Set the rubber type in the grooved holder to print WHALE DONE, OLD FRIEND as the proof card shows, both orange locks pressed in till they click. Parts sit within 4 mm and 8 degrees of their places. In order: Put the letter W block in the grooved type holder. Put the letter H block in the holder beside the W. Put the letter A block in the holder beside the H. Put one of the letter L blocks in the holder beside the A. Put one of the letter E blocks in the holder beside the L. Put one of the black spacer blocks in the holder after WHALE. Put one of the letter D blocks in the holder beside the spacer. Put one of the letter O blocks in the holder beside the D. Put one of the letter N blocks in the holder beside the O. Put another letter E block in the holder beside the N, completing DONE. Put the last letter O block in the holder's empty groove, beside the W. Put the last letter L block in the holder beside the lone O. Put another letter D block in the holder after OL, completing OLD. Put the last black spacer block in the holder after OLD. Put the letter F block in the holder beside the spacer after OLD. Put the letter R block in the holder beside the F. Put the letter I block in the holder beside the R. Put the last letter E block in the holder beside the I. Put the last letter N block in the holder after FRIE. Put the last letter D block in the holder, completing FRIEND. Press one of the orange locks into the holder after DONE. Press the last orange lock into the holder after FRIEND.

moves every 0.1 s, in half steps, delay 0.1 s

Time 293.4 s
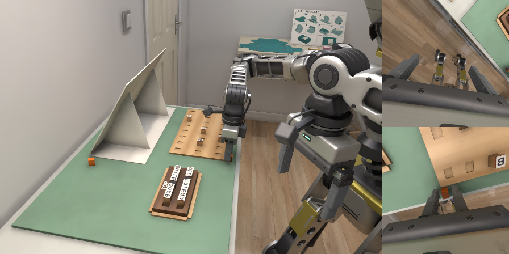C530 R535636444500600500524500597029e554582514 L553586348500600500467500594110e599544294

R500500500500500500471
hold
hold
hold
R500488500
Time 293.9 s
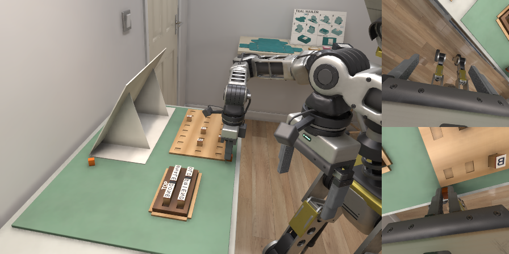C530 R535636444500600500524500597013e554582514 L553586348500600500467500594110e599544294

R500468500
R495450494500494500500
R487438484500482500500
R477448472500472500500
R471472464502466499500
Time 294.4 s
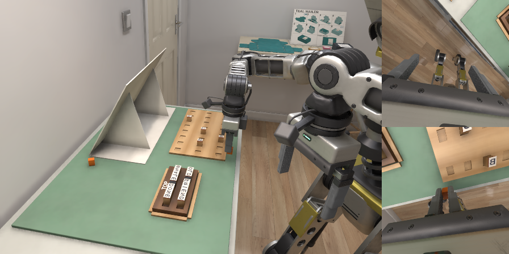C530 R533625442499600500516500599013e549580511 L553586348500600500467500594110e599544294

R467492459502464499500
R466500458500462500500
R466500458498462501500
R466500458498462501500
R466500458500462500500
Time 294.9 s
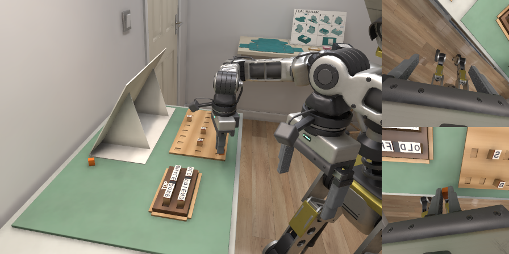C530 R525623431500600500481500598013e541583499 L553586348500600500467500594110e599544295

R466502458500462500500
R466502458500462500500
R466500458498462501500
R466500458498462501500
R466500458498462501500
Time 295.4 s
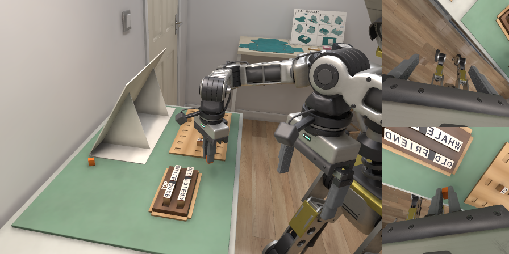C530 R515623420500600500448500586013e534583487 L553586348500600500467500594110e599544295

R466500458500462500500
R466498458500462500500
R466500458500462500500
R466500458498462501500
R466500458498462501500
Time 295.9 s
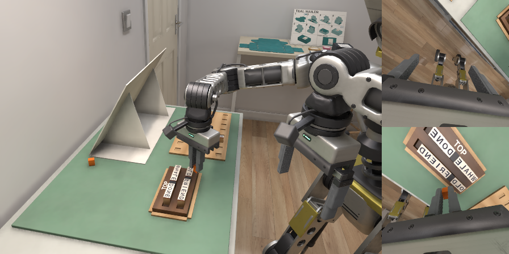C530 R506623409501600500422500562013e530581474 L553586348500600500467500594110e599544295

R467500459498462501500
R468500457500462500500
R468500457500462500500
R464502455501464502500
R460506450498466501500
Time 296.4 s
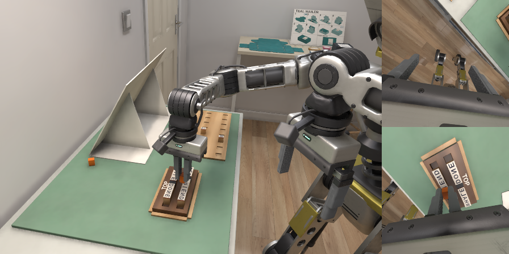C530 R497623398501600500405501531013e528578460 L553586348500600500467500594110e599544294

R459512449498474501500
R465520456
R476516470
R490508488
hold
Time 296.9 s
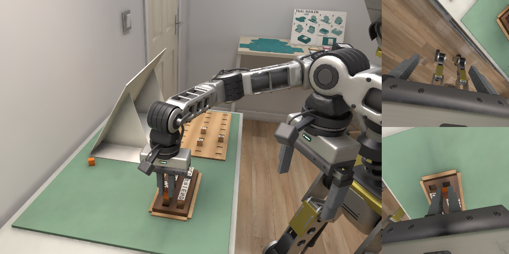C530 R489627387500600500401500517013e529577447 L553586348500600500467500594110e599544294

hold
hold
R505500493500484500500
R507500487500470500500
R509500482500464500500
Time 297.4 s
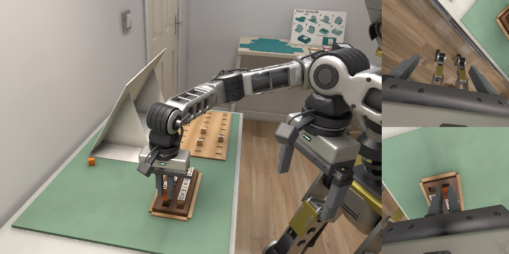C530 R489627386500600500400500510013e529577446 L553586348500600500467500594110e599544294

R509500482500464500500
R510500484500462500500
R510500484500462500500
R510500484500462500500
R509500485500462500500
